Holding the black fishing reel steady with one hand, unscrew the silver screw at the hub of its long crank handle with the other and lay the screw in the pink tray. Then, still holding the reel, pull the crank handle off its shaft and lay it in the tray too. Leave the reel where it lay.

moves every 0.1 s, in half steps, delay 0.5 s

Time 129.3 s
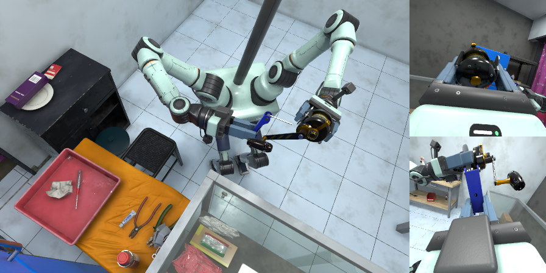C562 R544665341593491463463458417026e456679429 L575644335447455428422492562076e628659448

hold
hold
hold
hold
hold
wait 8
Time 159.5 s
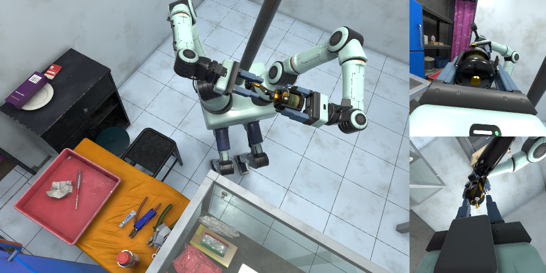C562 R549661378596522480527462588038e487663462 L567663370404479519520496598076e630663433

hold
hold
hold
hold
hold
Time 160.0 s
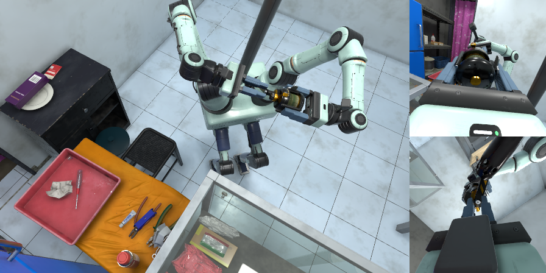C562 R554662376596522481526462589019e487662460 L567663370404479519520496598076e630663433

hold
hold
hold
hold
hold
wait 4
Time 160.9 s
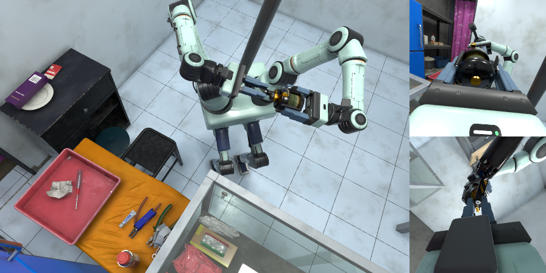C562 R554662376596522481526462589019e487662460 L567663370404479519520496598076e630663433

hold
hold
hold
R500500500500500500481
hold
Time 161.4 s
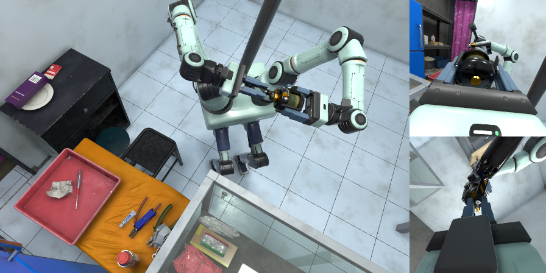C562 R554662376596522481526462589019e487662460 L567663370404479519520496598076e630663433

hold
hold
hold
hold
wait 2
R500500500458490508500
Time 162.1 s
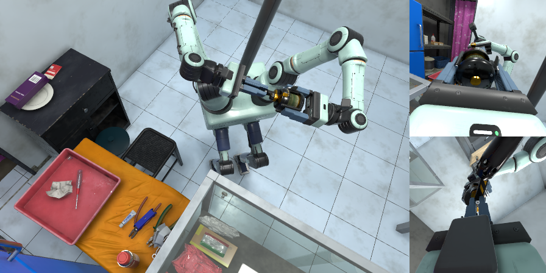C562 R554662376596522481526462589010e487662460 L567663370404479519520496598076e630663433

R500500500413480517500
R500500500378474525500
R500500500367472526500
R500500500364470527500
R501500498364470527500
R501500498363470528500
R501500498363470528500
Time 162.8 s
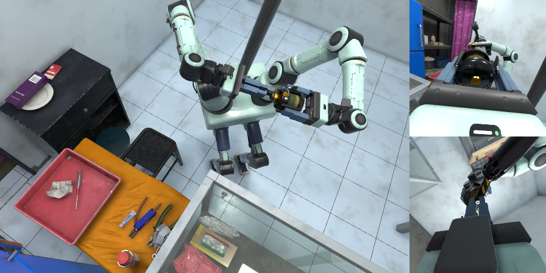C562 R554662376596521481523481595010e485663460 L567663370404479519520496598076e630663433

R500500500363470528500
R500500500364470527500
R500500500364470527500
R501500498364470527500e447534463
R501500498363470528500
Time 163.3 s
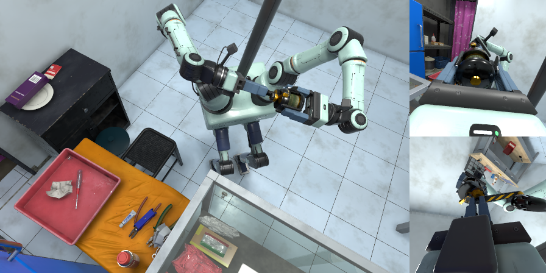C562 R554662376596521481498570571010e475666457 L567663370404478519520496598076e630663433

R501500498363470528500
R501500498363470528500
R501500498364470527500
R501500498364470527500
R501500498363470528500
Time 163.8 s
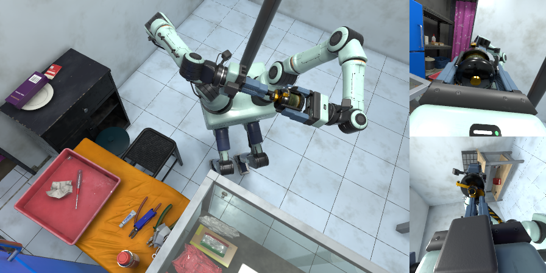C562 R554662376596521481475594479010e465672451 L567663370404478518520496598076e630663433

R500500500363470528500
R500500500363470528500
R501500498364470527500
R501500498362470526500
R501500498362470526500
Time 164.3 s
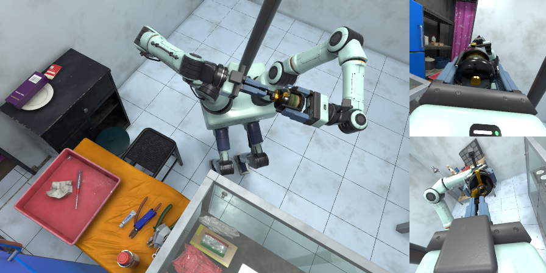C562 R554662376596521481476528407010e456680442 L567663370404478519520496598076e630663433

R502500501370472525500
R497500501408480519500
R495500502450490511500
hold
hold
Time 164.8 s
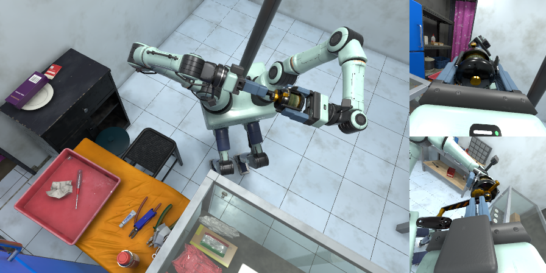C562 R554662376596522482500434425010e449688430 L567663370404478519520496598076e630663433

hold
hold
hold
hold
hold
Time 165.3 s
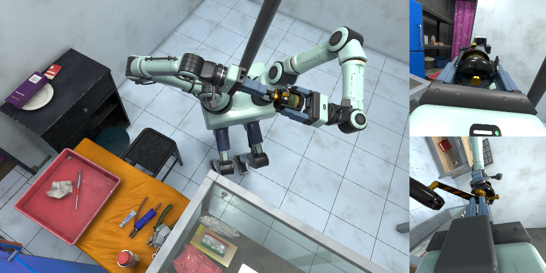C562 R553662376596522481517404477009e447693422 L567663371404478519520496598076e630663433

hold
hold
hold
hold
hold
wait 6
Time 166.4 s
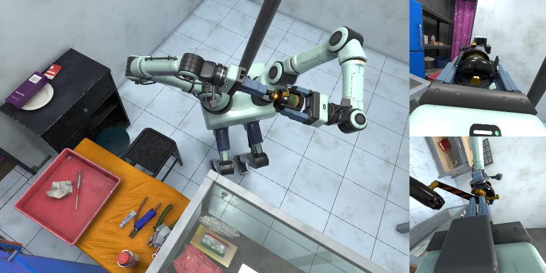C562 R553662376596522481517404477009e447693422 L567663371404479519520496598076e630663433

hold
R498500499500500500510
R501500498
R504500500508502497500
R506500501545510491500
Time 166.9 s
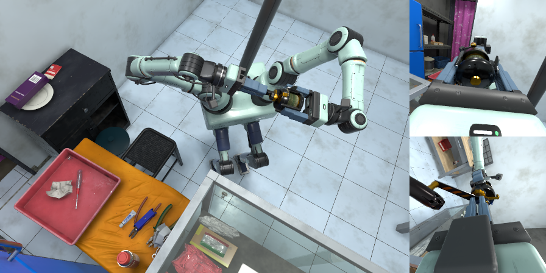C562 R553662376596522481517404477009e447693422 L567663371404479519520496598076e630663433

R504502500587518483500
R502500501617526475500
R500500500630530473500
R500500500634530473500
R500500500636530473500
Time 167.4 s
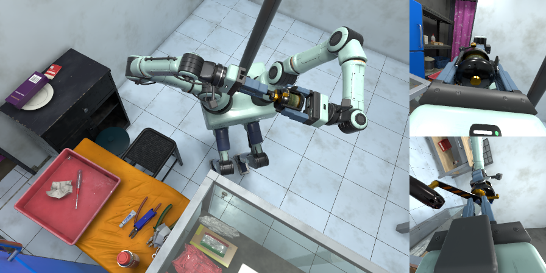C562 R553662376596521481517404476019e447693422 L567663370404479519520496598076e630663433

R500500500636530473500
R500498500636530473500
R500498500635530471500
R500500500637530472500
R500500500636530473500
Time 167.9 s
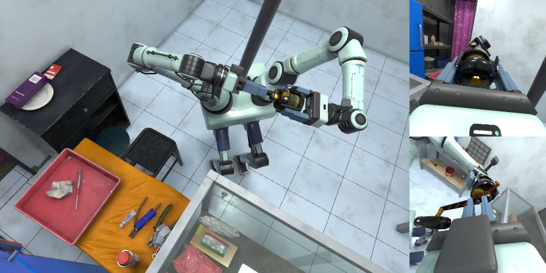C562 R554662376596521481495447415019e450686433 L567663370404479519520496598076e630663433

R500500500636530473500
R500498500634530473500
R500500500635530471500
R500500500637530472500
R500500500637530472500
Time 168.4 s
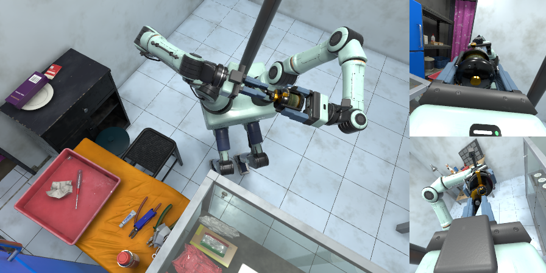C562 R554662376596521481473543414019e457678444 L567663370404479519520496598076e630663433

R502498501636530473500
R500500500636530473500
R500500500636530473500
R500500500636530473500
R500500500636530473500
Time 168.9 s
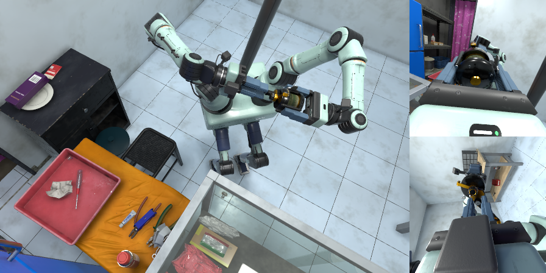C562 R554662376596521481477597495019e467671452 L567663370404479519520496598076e630663433

R502500501637530472500
R500500500637532472500
R499500502629530474500
R499500502592520481500
R500500500550510489500
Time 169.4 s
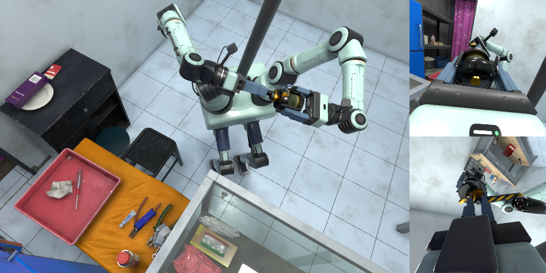C562 R554662376596522481503558581019e477666457 L567663370404479519520496598076e630663433

R500500500 L500498500
hold
hold
hold
hold
